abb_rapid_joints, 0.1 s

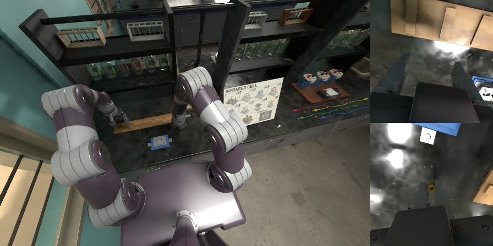R joints -18 32 27 103 0 17 -96, 402 -78 55, 1 0 -100, 91 41 1, 14. L joints 11 36 23 78 0 43 -11, 507 272 113, -1 0 -100, -1 -100 0, 75. Torso joints 795. Base. Camera 11 -16 778, 52 -13 -84, -24 -97 0
T_ROB_R: MoveAbsJ [-18.0,31.9,26.8,103.5,-0.2,16.9,-96.2], vmax, fine, tool0;
T_ROB_R: g_MoveTo 14.3;
T_ROB_L: MoveAbsJ [10.6,36.3,23.4,78.4,0.0,42.5,-11.0], vmax, fine, tool0;
T_ROB_L: g_MoveTo 74.6;
Set_torso [795.5];
Set_base [0.0,0.0,0.0];

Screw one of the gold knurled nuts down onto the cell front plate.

T_ROB_R: MoveAbsJ [-20.1,28.9,24.9,104.1,0.1,21.2,-103.9], vmax, fine, tool0;
T_ROB_R: g_MoveTo 9.7;
T_ROB_L: MoveAbsJ [10.6,36.4,23.4,78.3,0.0,42.5,-11.0], vmax, fine, tool0;
Set_base [0.1,0.0,0.0];
